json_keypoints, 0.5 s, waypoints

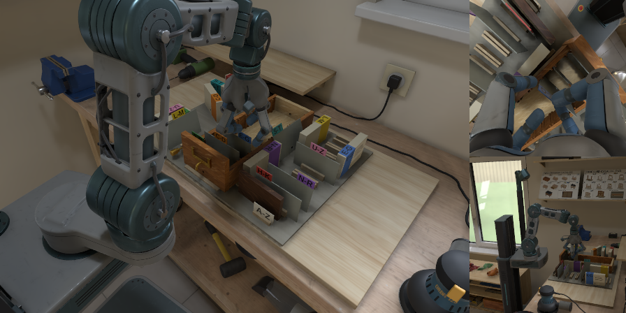R 439 -158 131, 0 0 -100, 16 99 0, 52, tips 0 -40 158, 21 0 124, 0 32 157, -21 0 124. Base. Camera -105 -494 604, 63 42 -65, 57 -82 2
{"arm": {"points": [438.9, -157.9, 251.2, 432.9, -194.0, 131.3, 444.6, -122.5, 131.1], "thumb": [0.0, -39.8, 157.8], "index": [20.8, 0.0, 124.2], "middle": [0.0, 31.6, 156.7], "ring": [-20.8, 0.0, 124.2]}, "base": [0.0, 0.0, 0.000]}

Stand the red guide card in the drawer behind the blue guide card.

{"arm": {"points": [438.8, -158.0, 251.3, 431.9, -199.8, 131.4, 445.5, -116.9, 131.2], "thumb": [0.0, -42.0, 157.2], "index": [20.8, 0.0, 124.8], "middle": [0.0, 40.6, 156.7], "ring": [-20.8, 0.0, 124.8]}}
